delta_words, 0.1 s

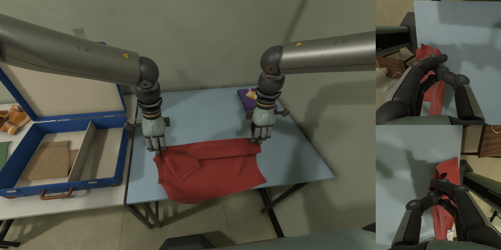R 267 513 373, 3 97 -25, 12 -25 -96, 0, tips 0 3 140, 23 -6 141, 0 12 149, -23 -3 143. L -112 512 329, 2 97 -24, -11 24 96, 0, tips 0 -4 140, 23 8 141, 0 -13 150, -23 7 142. Base. Head -7 49. Camera 1425, 0 75 66, 100 0 0

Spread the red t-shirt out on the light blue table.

R left 2 down 2 away 16 tipaway 0t500513492i500501500m500481492r500496498 L left 2 down 3 away 15 tipaway 0t500487491i500500500m500522491r500501499 B500500500 E500500
